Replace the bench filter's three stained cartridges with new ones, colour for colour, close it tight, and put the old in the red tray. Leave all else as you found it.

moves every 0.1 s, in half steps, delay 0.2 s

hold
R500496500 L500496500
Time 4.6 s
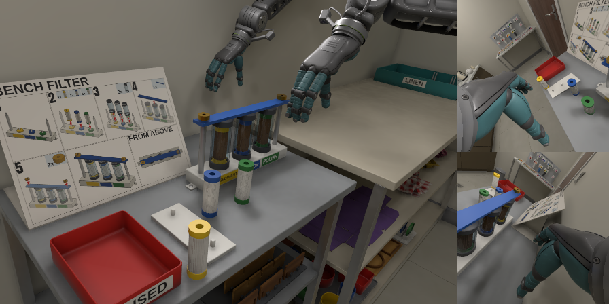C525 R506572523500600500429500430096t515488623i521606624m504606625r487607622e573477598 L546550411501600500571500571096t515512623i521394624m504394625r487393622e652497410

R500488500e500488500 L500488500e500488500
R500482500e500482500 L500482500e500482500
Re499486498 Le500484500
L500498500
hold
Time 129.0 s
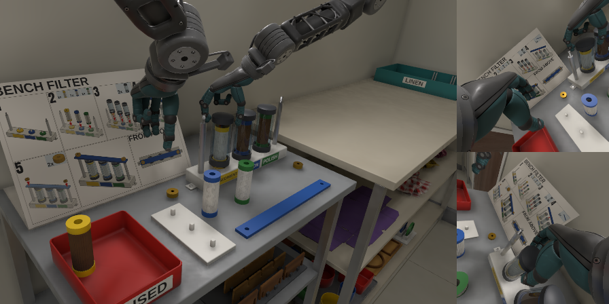C525 R503577459500600501400500508064t515507625i524586626m507586625r490540565e594496509 L473566400500600500557500418053t515487625i524419626m506419626r490460566e457454323

R498496501497404499500t500505500i500495500m500495500e389414571
R497496499497412499500t500510500i500490500
R494498502499428498500t500504500i500495500m500495500e355398528
R493498505499480498500t500499500i500495500m500495500
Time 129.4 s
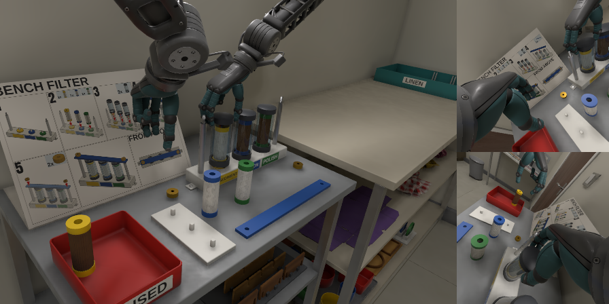C525 R503577458499600500420500440058t515510625i524583626m507583625r490540566e577481528 L473566400500600500557500418053t515487625i524419626m506419626r490460566e457454323

R496500501499534498500t500507499
R508504499499572498500t501528495i499487498m499489497r500500498e636594464
R503502501500588500500t505544487i498478495m499482494r500500497e632592442
R501502502501600502500t507545485i498476494m499480493r500500497e617588418
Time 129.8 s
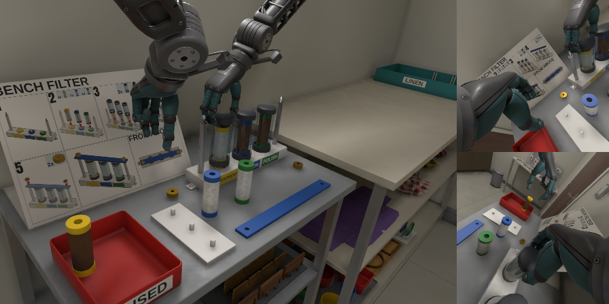C525 R503576458500600500423500437051t513512624i524579626m507578625r490540566e569475530 L473566400500600500557500418053t515487625i524419626m506419626r490460566e457454323

R501502502501610502500t507542487i498475494m500480494r500500497
R498502501501618502500t507537490i498479496m500482495r500500497e572574381
R498502501501620504500t506530493i498482497m500486497r500500497
R498502501503622503500t506522496i498487498m499490498r500500497e511554371
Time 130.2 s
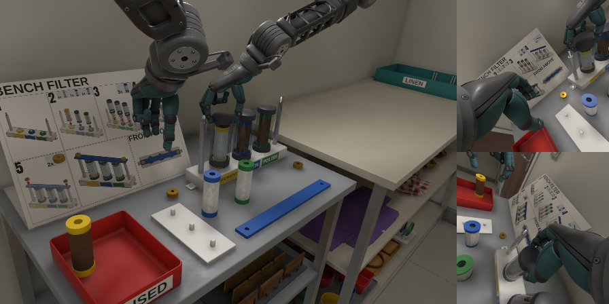C525 R503577459501600499400501502048t513515624i525578625m507577625r490540562e592492515 L473566400500600500557500418053t515487625i524419626m506419626r490460566e457454323

R498502501503622503500t505516498i498490499m499494499r500501497
R498502501501622502500t504512499i498492499m499496499e463532379
R497502499501620504500t504511499i499494499m500497499r500501498
R497502499503612503500t503513499i499492499r500501499e440508392
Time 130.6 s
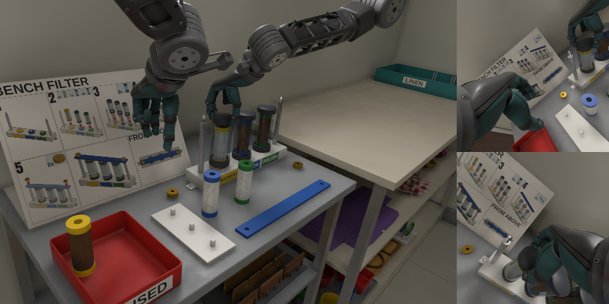C525 R504577460500600499434501575050t515512624i524578626m506577625r490541558e597503490 L473566400500600500557500418053t515487625i524419626m506419626r490460566e457454323

R497502499503598501500t504521498i499490499m500494499r500502499
R496502499503574501500t502511499i500494499m500496499r500501500
R496502499503540501500t501501500i500499500m500499500r500499501
R496500501502502499500t501497500i500502500m500502500
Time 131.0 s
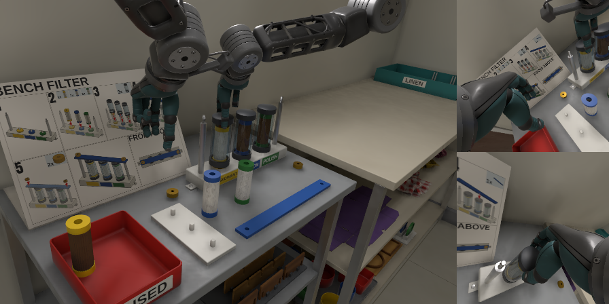C525 R504577459500600499500501600050t514512624i523578625m506577625r490543556e587505470 L473566400500600500557500418053t515487625i524419626m506419626r490460566e457454323

R496500501500462500500t502495500i500504500m500504500 L500500500
R496500501500428500500t501494500i500507500m500508500r500499502e538504571
R498500501500402500500t500497500r500499505
R499500503499388498500t500500501r500499506
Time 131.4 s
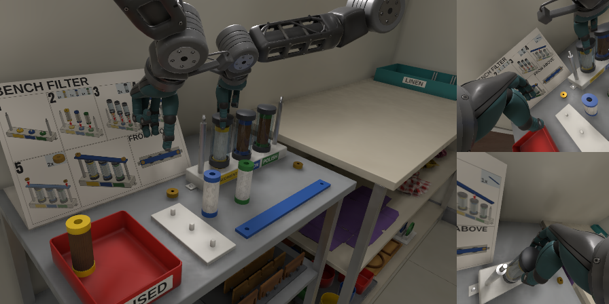C525 R504578459500600500493500600057t515508624i523581625m506580625r490541558e586505467 L473566400500600500557500418053t515487625i524419626m506419626r490460566e457454323

R500498500499382498500t500502500r500500505e540476624
R498498501500382500500r500500503
R498498501500382500500r500500502e508456629
R499498498497382499500
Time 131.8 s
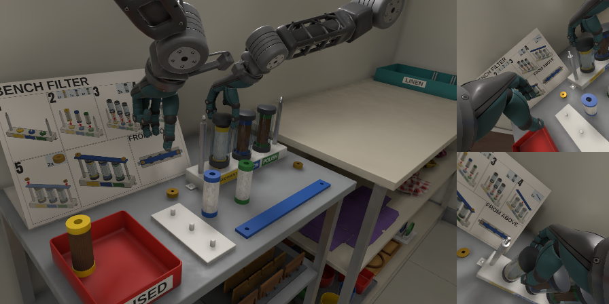C525 R503577460501600501425500566063t515507624i523585625m506585625r490540564e595503489 L473566400500600500557500418053t515487625i524419626m506419626r490460566e457454323

R498498501497382499500e459436623
R496496499497386499500
R496498501497396499500
R497498499497406497500t500504500i500497500m501497501e395420574
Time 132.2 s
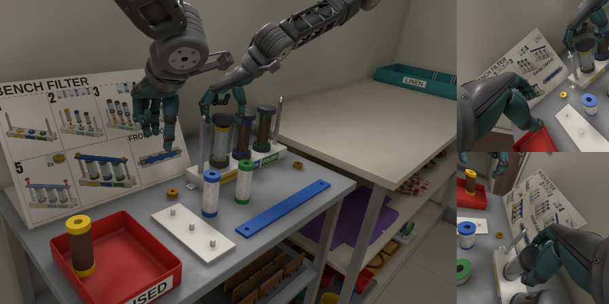C525 R503577459500600501401500490063t515508624i523586625m506585625r490540566e593494513 L473566400500600500557500418053t515487625i524419626m506419626r490460566e457454323

R497498499497414499500t500506500i500495500m501495501
R495496498497422499500t500506500m500495500e351398534
R494496506499446498500t500505500i500495500m500495500
R494498506501476497500t500511499i500495500m500495499
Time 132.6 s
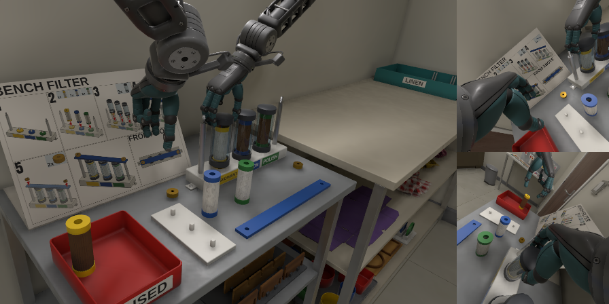C525 R504577458499600500427499431055t515512624i523582625m507582626r490540566e573478529 L473566400500600500557500418053t515487625i524419626m506419626r490460566e457454323

Rt502529494i499486498m500486496r500501498
R498500501500500500500t503544486i498476495m499478493r500500497
Rt503542486r500500497
Rt502539488r500500497
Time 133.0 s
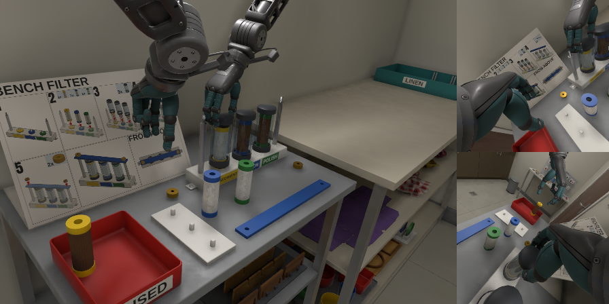C525 R503577459500600500440500420049t516516624i524581625m506580625r490541564e557467531 L473566400500600500557500418053t515487625i524419626m506419626r490460566e457454323

R497500499500508500500t501531492i498482497m500483496r500500497
R499500496500532500500t500526494i498485498m500486497r500500497e583558496
R499500496500560500500t499520497i499489499m500490498r500501497e634594478
R502502499500580500500t500515498i499492499m500494499r500501497e642598458
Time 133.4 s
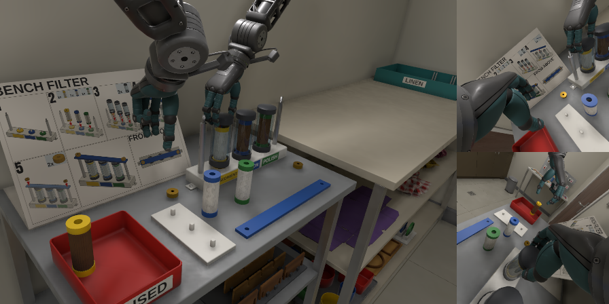C525 R503577459500600500437500422049t516515624i524580625m506579625r490540560e559468531 L473566400500600500557500418053t515487625i524419626m506419626r490460566e457454323

R501502502501592502500t502511498i499495499m501495499e623586439
R499502503501602504500t503510499i499496499m501496499r500501498
R501502502501612504500t503514499i499493500m500494499e592580393
R501502502501618504500t502524496i498489499m499490498r500501500
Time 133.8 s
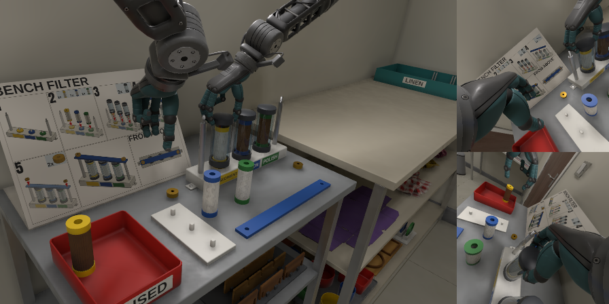C525 R503577459501600500405501468050t514513624i524579625m507579625r490541557e583485524 L473566400500600500557500418053t515487625i524419626m506419626r490460566e457454323

R499502503501620504500t503534492i498483497m499485496e536560375
R499502503501620504500
R499502503503620503500r500501499e485540369
R499502503503620503500t504532493i498486498m500487497
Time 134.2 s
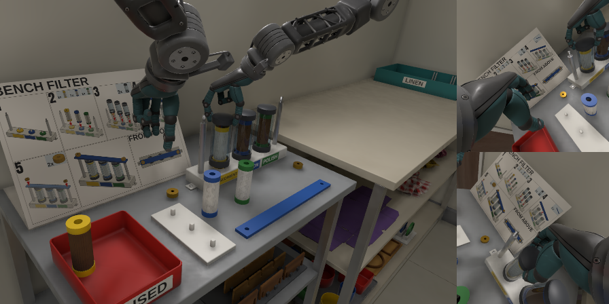C525 R503577459501600499411501546049t514514624i524578625m506578625r490542557e597499502 L473566400500600500557500418053t515487625i524419626m506419626r490460566e457454323

R499502503503620503500t504529494i498487498m500488497
R499502503503610501500t504526495i498489498m500490498e443506389
R499502503503594501500t504522496i499491498m500492498e440498420
R499502503503566501500t502511499i499495499m500496499e449496459
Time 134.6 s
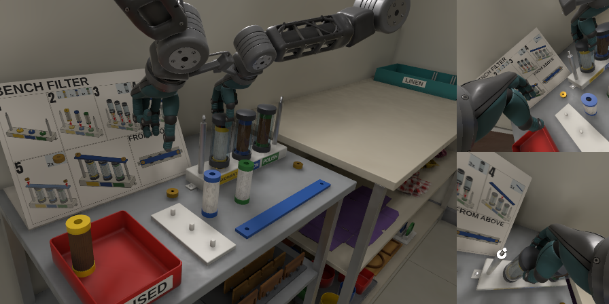C525 R504577459500600499473501596049t514514624i524578625m506578625r490543556e593505476 L473566400500600500557500418053t515487625i524419626m506419626r490460566e457454323

R501502502503534501500t501500500i501500500m501500500
R499502503503492501500t500498500i500502500m500502500e497500520
R499502503502454499500t501497500i500504500m500504500
R499500503502420499500t501494500i500508500m500508500r500499503
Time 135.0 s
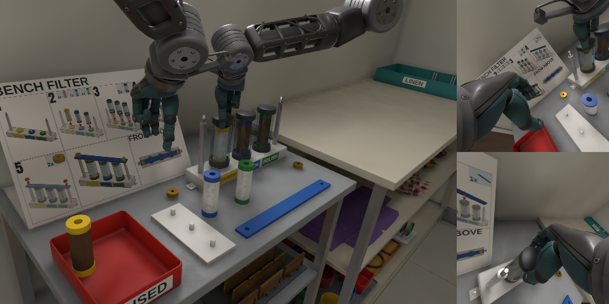C525 R504578459500600499511501599052t513511624i524579625m506578625r490543556e584505465 L473566400500600500557500418053t515487625i524419626m506419626r490460566e457454323

R501500502501398497500i500505500m500506500r500497506e549496602
R501500502499386498500t501498500r500497507
R498500501499382498500t501501500r500499506e535474628
R501498497499380498500r500500504
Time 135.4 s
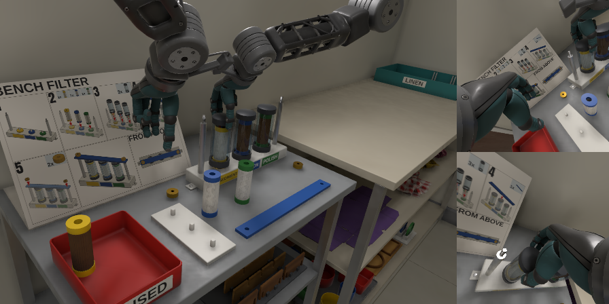C525 R504578460500600501455499589065t514506624i524586625m506586625r490541560e590505479 L473566400500600500557500418053t515487625i524419626m506419626r490460566e457454323

R499498498499380498500e504452626
R499498498497382499500t500501500
R497498499497382499500r500500501e453430619
R499498498497386499500
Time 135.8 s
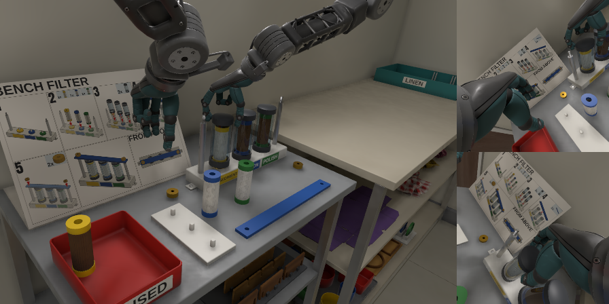C525 R503578460500600501404500527064t515507624i524586625m506586625r490540565e595499504 L473566400500600500557500418053t515487625i524419626m506419626r490460566e457454323

R498498501497396499500
R499498498497404497500t500506500i500494500m500495500e386414568
R497496497497412499500
R496496501497430499500t500505500i500494500m500495500
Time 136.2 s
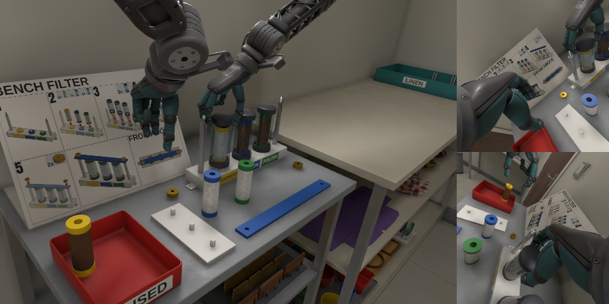C525 R503577459500600501412500453063t515508624i524585625m506586625r490540566e582484525 L473566400500600500557500418053t515487625i524419626m506419626r490460566e457454323

R496500501499484498500t500505500i500495500m500495500
R500502500499540498500t500501500i500499500m501500500
R509504497499576498500t500519497i499491499m500493498r500500499e642598464
R504502501500590500500t505538490i498482497m500485495r500500497e625588445
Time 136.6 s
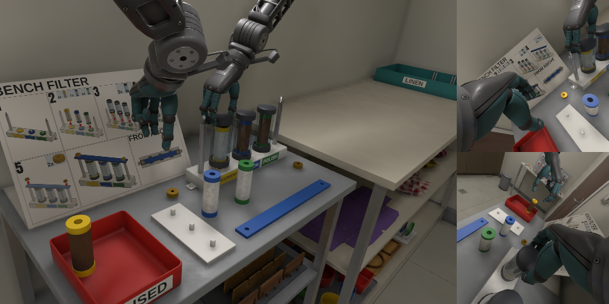C525 R502577459500600500430500429052t514512624i524580625m506579625r490540566e562470531 L473566400500600500557501418053t515487625i524419626m506419626r490460566e457454323

R499502503501600502500t507547483i497474494m499476492e606582422
R499502503501610504500t506544485i497476495m499478493r500500497
R498502501503616503500t505541487m499478494r500500497e569574382
R499502503503620503500t504536490i498480497m500483496r500500497
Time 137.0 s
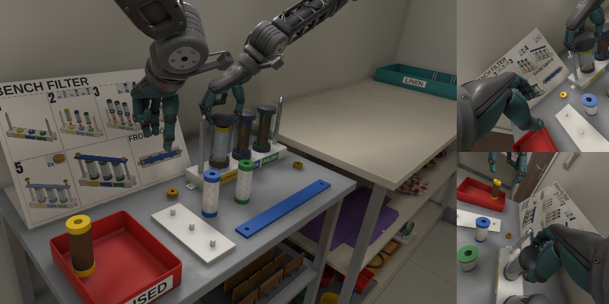C525 R503577459501600499401501484048t515516624i524580625m506579624r490541563e587488521 L473566400500600500557500418053t515487625i524419626m506419626r490460566e457454323

R497502503501620504500t503528494i499483498m500486497r500500497e508554374
R499502503501620504500t502521496i499488498m500491498r500501497
R497504503503620503500t501515498i499491499m500493499e467532372
R498504501503622501500t501513498i499494499m500496499r500501498
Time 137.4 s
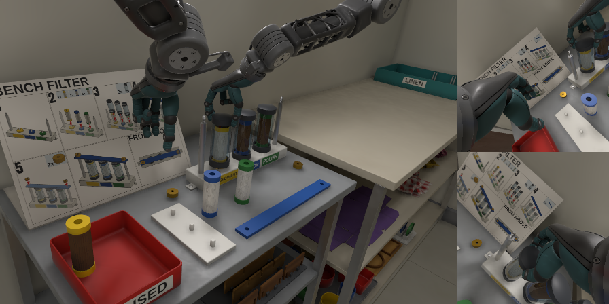C525 R504577459500600499421501561049t515514624i524579625m506578625r490541559e597501497 L473566400500600500557500418053t515487625i524419626m506419626r490460566e457454323

R499502503503612501500t501511499m500497499r500501498
R498502501503596501500t503517498i499493499m500495499e444502409
R498502501503568501500t502509500i500496500m500497500r500501500
R498502501503536501500t501500500i500500501m500500501r500499501e469496479
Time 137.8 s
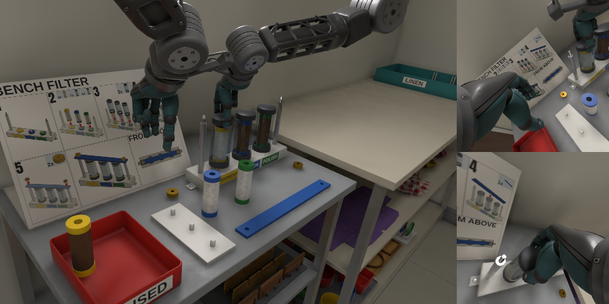C525 R504578459500600499488501599051t514512624i524578625m506578625r490542556e589505472 L473566400500600500557500418053t515487625i524419626m506419626r490460566e457454323

R499502503502496499500t500498500i500502500m500502500
R499502503502458499500t501496500i500504500m500504500
R498502501500424500500t501495500i500507500m500507500r500499502e539502573
R498500501500400500500m500506500r500499505
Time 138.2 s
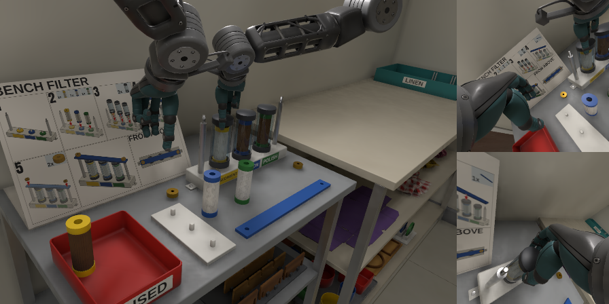C525 R504578460500600500504500600055t514509624i524579625m506579625r490541557e584505467 L473566400500600500557500418053t515487625i524419626m506419626r490460566e457454323

R496498501499386498500t500499500r500499506e545486620
R497498499499380498500t500501501r500500506
R497498499499380498500e522464628
R499498498499382498500t500501500
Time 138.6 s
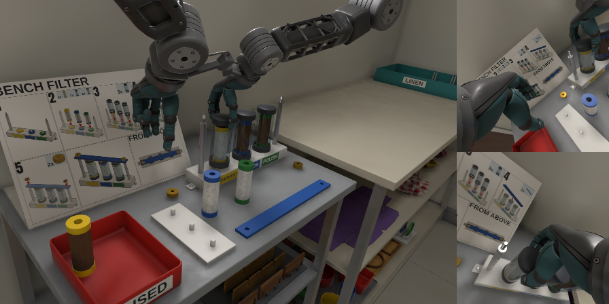C525 R504578460500600500439500579064t515506624i524586626m506586625r490540563e592504484 L473566400500600500557500418053t515487625i524419626m506419626r490460566e457454323

R497498499497382499500r500500501e482444623
R499498496497380499500
R497496499497386499500e425422612
R497496497497394499500
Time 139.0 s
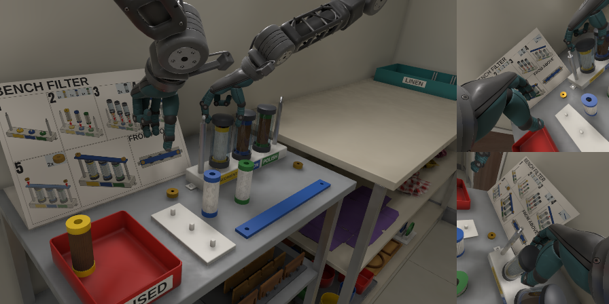C525 R503578460500600501400500509063t515507624i524586626m506586625r490540566e594496509 L473566400500600500557500418053t515487625i524419626m506419626r490460566e457454323

R496496499497402499500t500505500i500496500m500495500e385414571
R495496498497410499500
R497498499497424499500t500505500i500496500m500495500
R494498506499452498500t500505500i500495500m500495500e382418508
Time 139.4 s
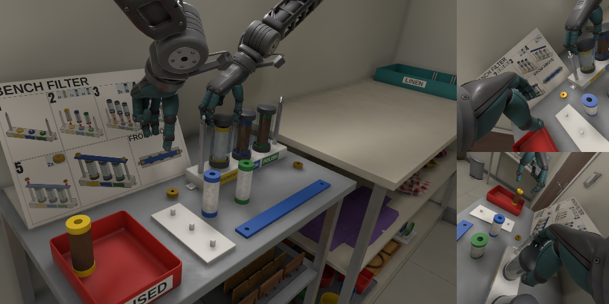C525 R503578459499600501420500440059t515510624i524584626m506583625r490540566e577480527 L473566400500600500557500418053t515487625i524419626m506419626r490460566e457454323

Rt501500500i500499500m500499500e444460499
R501500502t501517498i499491499m500492498r500500499
Rt502535491i498482497m500484495r500500497
Rt504545485i497475495m500477493
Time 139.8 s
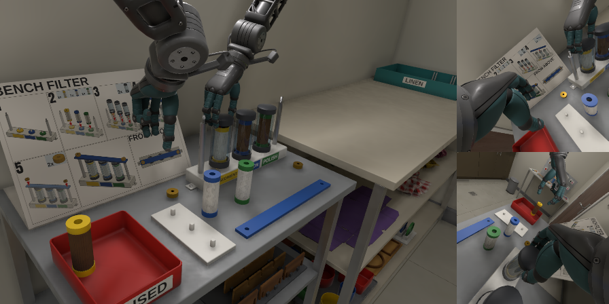C525 R503577459500600500440500420053t515513624i524582626m506580626r490540566e556466531 L473566400500600500557500418053t515487625i524419626m506419626r490460566e457454323

R501500497500516500500t503540487i497477495m500479493r500500497
R500500494500544500500t503539488i498476495m500478494r500500497e604574495
R503500497500570500500t502534491i498481497m500483496e643598477
R502502499501588502500t503527494i498485498m500486497r500500497e635594456
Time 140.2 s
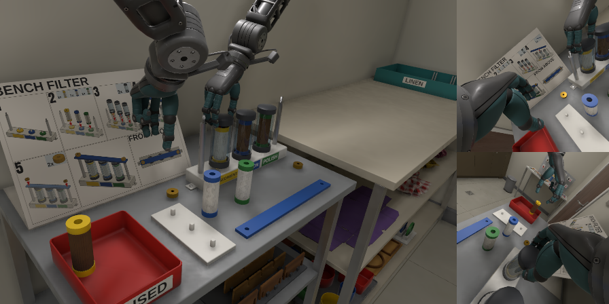C525 R503577459500600500434500425048t515516624i524580625m506578625r490540562e558468531 L473566400500600500557500418053t515487625i524419626m506419626r490460566e457454323

R502502499501598502500t504519497i498490499m500490498e622590431
R500502500501608504500t504514498i498492499m500492498r500501497e605586407
R500502500501616504500t504511499i498494500m500494499
R500502500501620504500t503509499i499495499m500496499r500501498e553570379
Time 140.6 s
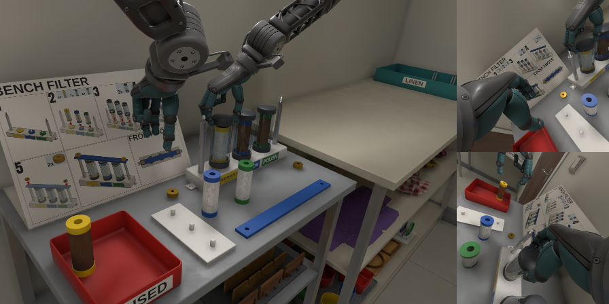C525 R503577459501600500403501476049t514514624i525580625m506578625r490541559e584486523 L473566400500600500557500418053t515487625i524419626m506419626r490460566e457454323

R500502500501620504500t503514498i499493499m500494499r500501499
R498502501501620504500t503522497i499489499m500490498e497548374
R498502501501620504500t503533493i498485498m499487497
R498502501503620503500t503534491i498484497m499486496r500501500e461526372
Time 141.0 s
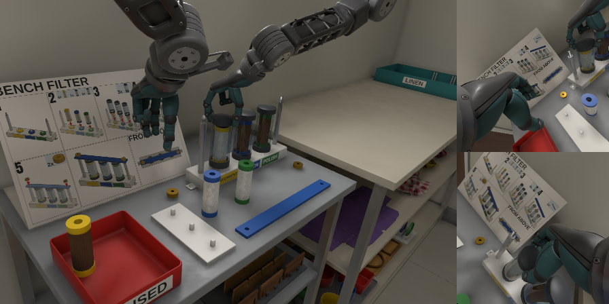C525 R504578460501600499416501555050t515513624i524579625m506577625r490542556e596500501 L473566400500600500557500418053t515487625i524419626m506419626r490460566e457454323

R498502501503616503500t504533493i498486498m500488497
R498502501503604501500t504530494i498488498m500489497
R498502501503582501500t504520497i499492499m500493498e450498424
R496502501503548501500t501506500i500498500m500498500
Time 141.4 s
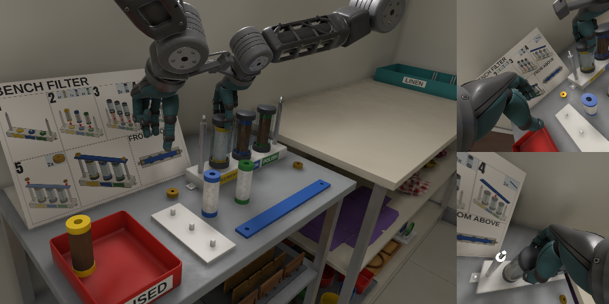C525 R504578459500600499482501598049t514513624i524578625m506576625r490543556e590505476 L473566400500600500557500418053t515487625i524419626m506419626r490460566e457454323

R497502503503514501500t501499500i500501500m500501500
R497502503502472499500t501497500i500503500m500503500
R497502503502436499500t502496500i500506500m500506500
R499500503500408500500t501495500i500507500m501508500r500498504e547500590
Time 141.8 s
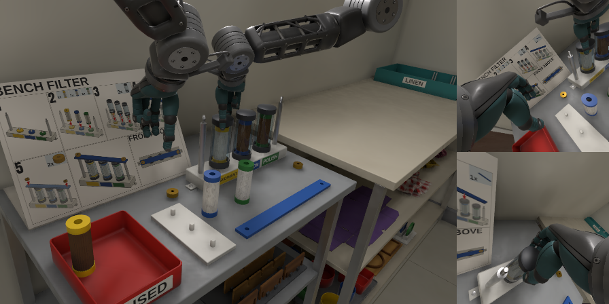C525 R504578459500600500508500600053t513511624i524579626m505578625r490543556e584505466 L473566400500600500557500418053t515487625i524419626m506419626r490460566e457454323

R500500500499390498500t501496500i500504500r500499505
R498498501499382498500t500499500m501503500r500499505
R499498498499380498500t500501500r500499505e530468627
R499498498500382500500t500502500i499500500r500499504
